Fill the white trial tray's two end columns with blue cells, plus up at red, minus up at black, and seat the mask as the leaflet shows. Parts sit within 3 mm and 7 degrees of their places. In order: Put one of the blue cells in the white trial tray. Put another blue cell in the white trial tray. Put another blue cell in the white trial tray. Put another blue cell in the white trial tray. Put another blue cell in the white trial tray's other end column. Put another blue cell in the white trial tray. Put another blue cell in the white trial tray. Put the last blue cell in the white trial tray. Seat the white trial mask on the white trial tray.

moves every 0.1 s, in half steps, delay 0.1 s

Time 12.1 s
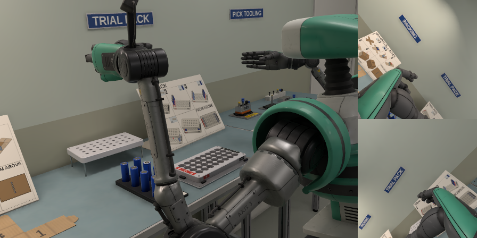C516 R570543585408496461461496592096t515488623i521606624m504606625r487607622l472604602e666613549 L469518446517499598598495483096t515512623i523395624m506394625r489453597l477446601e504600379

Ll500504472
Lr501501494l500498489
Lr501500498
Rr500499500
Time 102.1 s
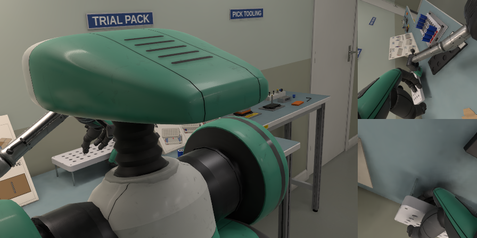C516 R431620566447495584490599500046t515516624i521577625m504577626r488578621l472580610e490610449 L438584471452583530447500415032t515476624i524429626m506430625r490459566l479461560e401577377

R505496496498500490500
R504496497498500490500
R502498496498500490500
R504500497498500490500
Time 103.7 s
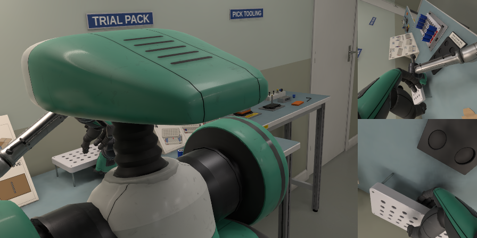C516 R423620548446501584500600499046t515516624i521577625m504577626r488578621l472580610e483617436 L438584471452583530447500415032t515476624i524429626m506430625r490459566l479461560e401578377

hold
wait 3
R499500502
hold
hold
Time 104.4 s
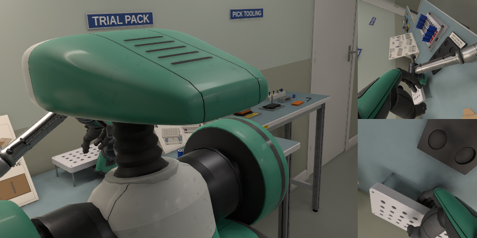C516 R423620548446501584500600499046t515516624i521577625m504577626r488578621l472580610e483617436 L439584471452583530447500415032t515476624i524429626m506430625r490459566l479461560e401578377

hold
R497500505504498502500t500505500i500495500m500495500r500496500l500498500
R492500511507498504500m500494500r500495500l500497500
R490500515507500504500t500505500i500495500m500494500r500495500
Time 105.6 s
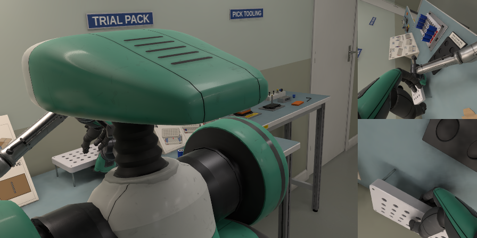C516 R421620551446496584497600504017t515528625i521562626m504558626r488564621l472569610e483616437 L438584471452583530447500415032t515476624i524429626m506430625r490459566l479461560e401578377

R500494500502500501500t500500499m500494499r500496500l500494500
R503482499506500505500t500502499i500497499m501498499r500494500l500492499
R503468499513500509500t501511497i499491498m501497498r500491500l500489499e510514494
R504450497520500513500t501520494i499486496m501494496l501495499e514518491
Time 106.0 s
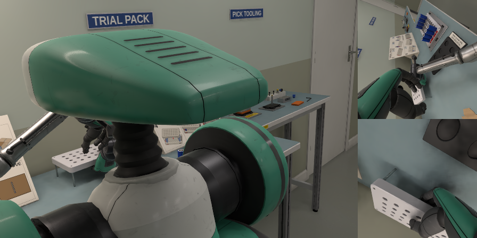C516 R421617551446489583494599509013t516531624i521563626m504556626r488555622l472562610e484618437 L438584471452583530447500415032t515476624i524429626m506430625r490459566l479461560e401578377

R505440496524500515500t502524492i499483495m500492496e514516491
R513434493523500517500t502524491i500486495r500496498l500497499e515518490
R523436487520500513500i500485495m500492497r500495498l500497499e521524491
R551444477515500510500e534536486
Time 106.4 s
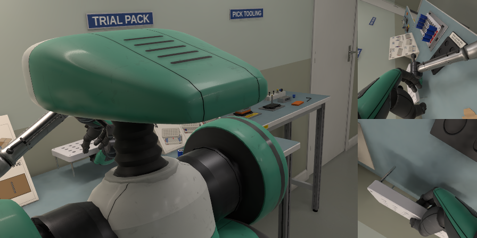C516 R424607550447474581486597521011t516533624i521562626m504556625r487555622l472562609e487621435 L438584471452583530447500415032t515476624i524429626m506430625r490459566l479461560e401577377

R573452464e544544480
R592454458e547544475
R598454455e544538476
R600454456501502503500e542534477
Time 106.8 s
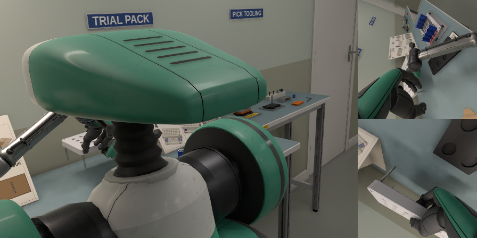C516 R440599542447471580484596524011t516533624i521562626m504556626r487555622l472563609e496630431 L439584471452583530447500415032t515476624i524429626m506430625r490459566l479461560e401577377

R600456456t501523491r501495498l499498500e542530479
R598456456e539526482
R594460459e538520484
R577464466504502502500e529516488
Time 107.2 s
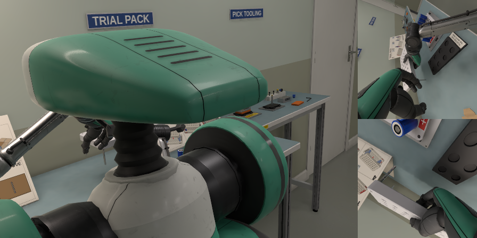C516 R459592533448471581484596524011t516533624i521562626m504556626r487555622l472563610e504635427 L438584471452583530447500415032t515476624i524429626m506430625r490459566l479461560e401577377

R556474475e522512493
R530484486l499496499
hold
hold
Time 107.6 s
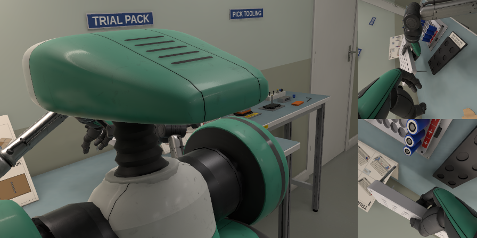C516 R467589530448471581485596525011t516533624i521562626m504556626r487555622l472563609e507636427 L438584471452583530447500415032t515476624i524429626m506430625r490459566l479461560e401577377

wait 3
R501494498501500503500
R502494496
hold
R502492496
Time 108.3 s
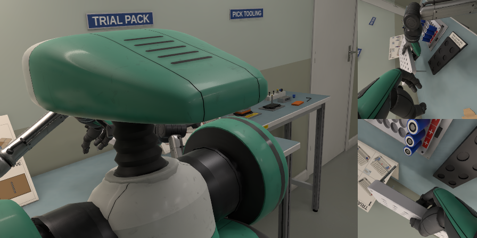C516 R467589530449471581484596525011t516533624i521562626m504556626r487555622l472563609e507636426 L438584471452583530447500415032t515476624i524429626m506430625r490459566l479461560e401577377

hold
R501492498501500503500
hold
B499498500
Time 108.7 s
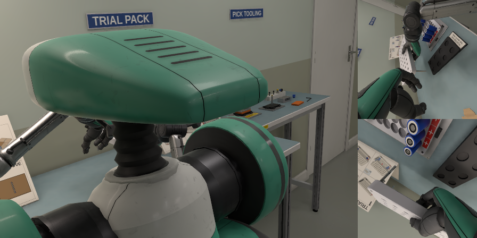C516 R467589530449470581484596525011t516533624i521562626m504556626r487555622l472562609e507636427 L438584471452583530447500415032t515476624i524429626m506430625r490459566l479461560e401577377

Rt500523491m500493497r501494497 B496494500
B492487500
L505496498500500500500 B487480500
B482473501
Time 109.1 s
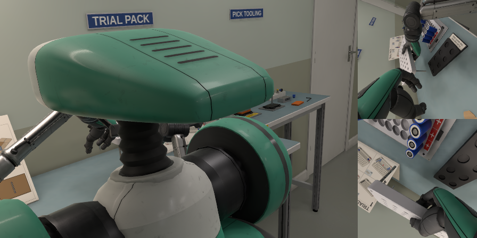C516 R472589531449470581484596525011t516533624i521562626m504556626r487555622l472562609e512636428 L443584472453583530447500415032t515476624i524429626m506430625r490459566l479461560e406577378

R507496499 B478467501
B475462501
B473458500
B471456500
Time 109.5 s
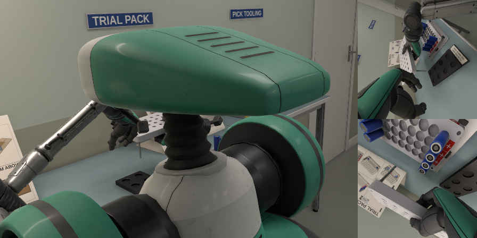C516 R489589535449470581484596525011t516533624i521562626m504556626r487555622l472562609e529636431 L460584475453583530447500415032t515476624i524429626m506430625r490459566l479461560e423577381

B471454500
B471454501
B471455501
B472458501
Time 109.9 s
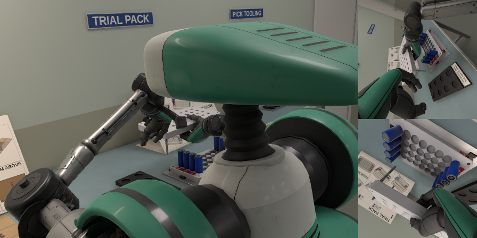C516 R510589539448470580484596525011t516533624i521562626m504556626r487555622l472562609e550636436 L482584480452583530447500415032t515476624i524429626m506430625r490459566l479461560e444577385

B475462500
B479467500
B482472500
B486479501
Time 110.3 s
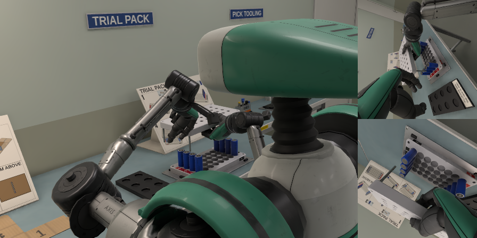C516 R526589543448470580484596525011t516533624i521562626m504556626r487555622l472562609e566636439 L498584483452583530447500415032t515476624i524429626m506430625r490459566l479461560e460577389

B491486501
hold
Rt499523491m501494498l499497500
hold
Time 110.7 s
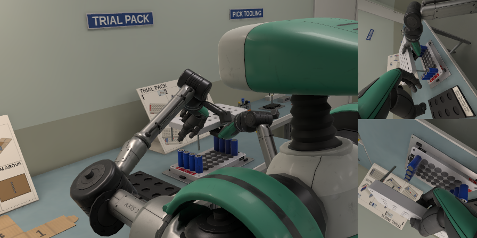C516 R530589543448470580484596525011t516533624i521562626m504556626r487555622l471563609e570636440 L502584484452583530447500415032t515476624i524429626m506430625r490459566l479461560e464577389

hold
hold
hold
hold
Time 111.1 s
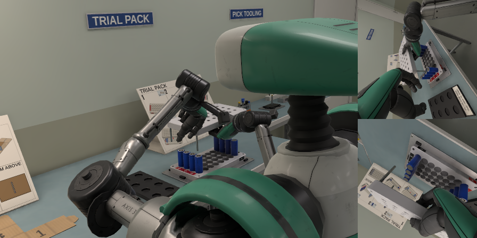C516 R530589543448470580484596525011t515533624i521562626m505556626r487555622l471563610e570636440 L501584484452583530447500415032t515476624i524429626m506430625r490459566l479461560e464577389

hold
R498516499499498502500
R499538502496498503500
R499556502494498503500
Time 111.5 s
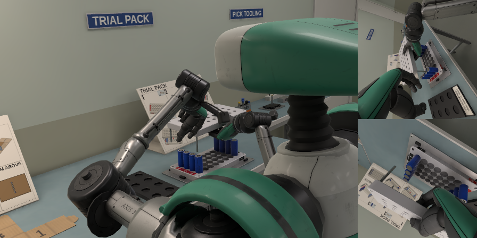C516 R529593544448471580483596523011t515533624i521562626m505556626r487555622l471563610e570637438 L501584484452583530447500415032t515476624i524429626m506430625r490459566l479461560e464577389

R499556502495498504500
R498554499496498503500e518512475
R498550499l499495499
R499542497
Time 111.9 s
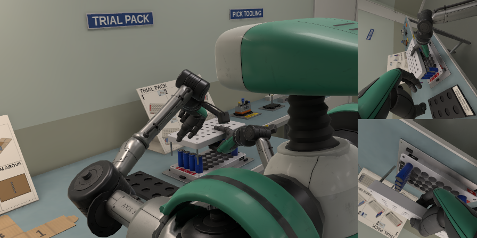C516 R529605544447473580483596520011t515533624i521562626m505556626r487555622l471563610e573640433 L501584484452583530447500415032t515476624i524429626m506430625r490459566l479461560e464577389

R501538498
R502522496
R501504498
hold
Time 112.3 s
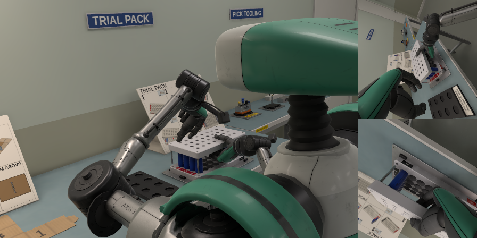C516 R529611544447474581482596520011t515533624i521562626m505556626r487555622l471562610e574641430 L501584484452583530447500415032t515476624i524429626m506430625r490459566l479461560e464577389

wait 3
R501496498
R503500499t499523491l501495499
R503504499
R501504498
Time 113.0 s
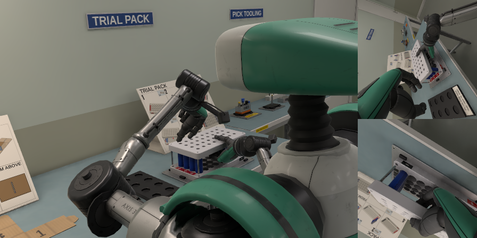C516 R529612544447474581483596520011t515533624i521562626m505556626r487555622l472563610e574641430 L501584484452583530447500415032t515476624i524429626m506430625r490459566l479461560e464577389

R499504497
R499506497
R501506498l499496499
R501504498
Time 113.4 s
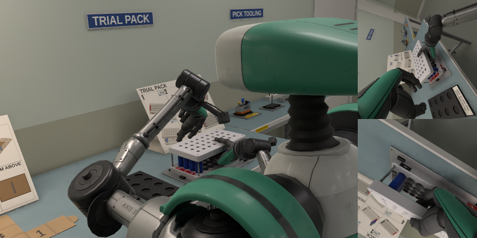C516 R529614544447474581483596520011t515533624i521562626m505556626r487555622l472563610e575641428 L501584484452583530447500415032t515476624i524429626m506430625r490459566l479461560e464577389

hold
hold
hold
R502498496497500496500t499512496i500492498m500497499r501497499l500498500
R502496496494500495500t500501500i500500501m500499500r500499500l500500501
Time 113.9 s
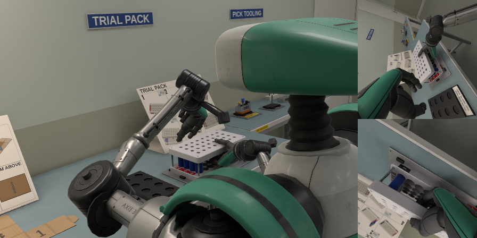C516 R529615544447474581483596520011t515533624i521562626m505556626r487555622l471563610e575641428 L501584484452583530447500415032t515476624i524429626m506430625r490459566l479461560e464577389

R502496496492500494500t500499500i500501500m500501500r500501500l500501500
R501496498492500494500t500498500i500502500m500502500r500502500l499502500
R501496498490500493500i500502499m500502499r500502499l500501499
R501498498487500491500t500497499i500502499m500502499r500502499l500502500
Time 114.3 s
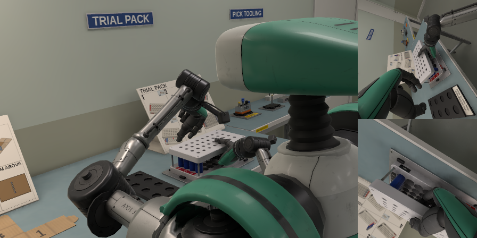C516 R529614544446480582488598515016t516531624i521565626m505559627r487557622l472565610e574640431 L501584484452583530447500415032t515476624i524429626m506430625r490459566l479461560e464577389

R501498498485500490500t500492500i500508499m500510499r500509499l499508499
R501498498486500488500t499487501i500513499m500517499r500513500l500510500e498492529
R499496497486500488500t499491500m500515498r501511500l501511499
R500496500484500487500t500495500i500503500m499508499r500510500l501505500
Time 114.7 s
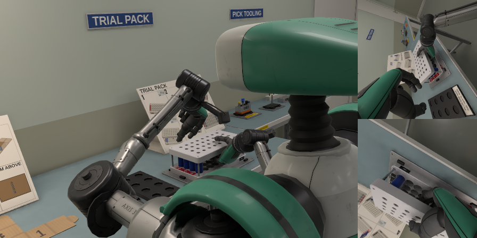C516 R529614544445492583495600506037t515521624i521575625m505572625r487568621l472574610e573639436 L501584484452583530447500415032t515476624i524429626m506430625r490459566l479461560e464578389

R500496500483500489500t500499500m499501500r500506500
R502496496485500490500i500497500
R512496481
R524498463497500496500
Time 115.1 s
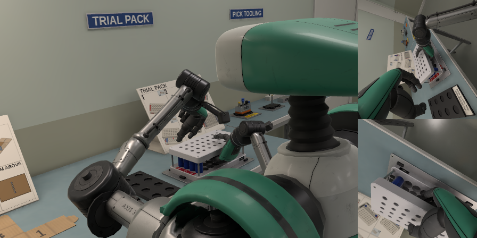C516 R530614544445505583503600496042t515519624i521575625m504575625r487575621l473577609e571637440 L501584484452583530447500415032t515476624i524429626m506430625r490459566l479461560e464577389

R537500443e523520460
R543496435501500498500t500497500i500503500m500503500r500503500l500503500e530522455
R551486437506500492500t500491500i500509500m500508500r500509500l500508500e537520456
R555474447516500483500t500486500i500514500m500513500r500514500l500513499e543518466
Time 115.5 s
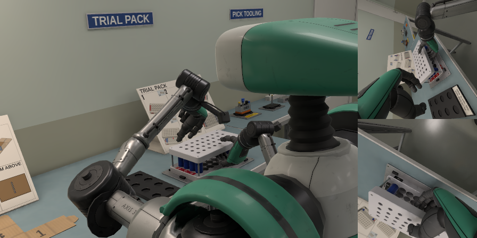C516 R537614532445506583504600496044t515517624i521576625m504577625r487577621l472579610e577641432 L501584484452583530447500415032t515476624i524429626m506430625r490459566l479461560e464577389

R556460462523498474500m500511500
R554454474528498468500
R544456485527498471500
R532468490520500479500
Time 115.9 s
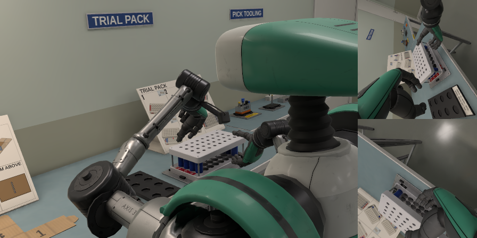C516 R548606525445502583522597512069t515505624i521589625m504589625r487589621l472591608e586643429 L501584484452583530447500415032t515476624i524429626m506430625r490459566l479461560e464577389

R516482495510500489500
R506492497505500496500
R500498500
hold
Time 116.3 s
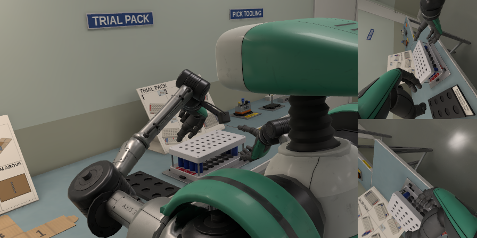C516 R551603524444501583529594519070t515504624i521589625m504589625r487590621l472591608e589643429 L501584484452583530447500415032t515476624i524429626m506430625r490459566l479461560e464577389

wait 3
R502502501
hold
hold
R500498500
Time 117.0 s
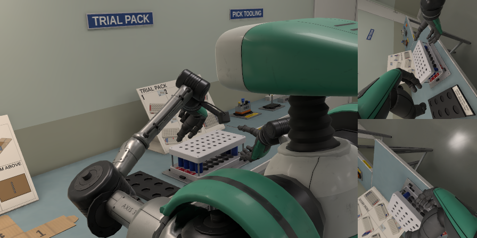C516 R551603524444501583529594519070t515504624i521589625m504589625r487590621l472591608e589643429 L501584484452583530447500415032t515476624i524429626m506430625r490459566l479461560e464577389

hold
hold
hold
hold
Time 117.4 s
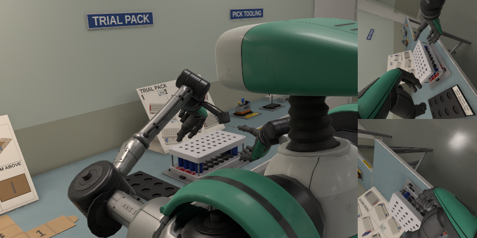C516 R551603524444501583529594519070t515504624i521589625m504589625r487590621l472591608e588643429 L501584484452583530447500415032t515476624i524429626m506430625r490459566l479461560e464577389

hold
hold
hold
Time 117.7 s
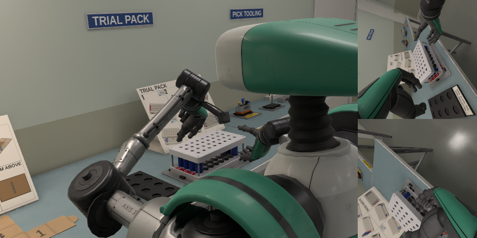C516 R551603525444501583529594519070t515504624i521589625m504589625r487590621l472591608e588643429 L501584484452583530447500415032t515476624i524429626m506430625r490459566l479461560e464577389

hold
R500500500
done
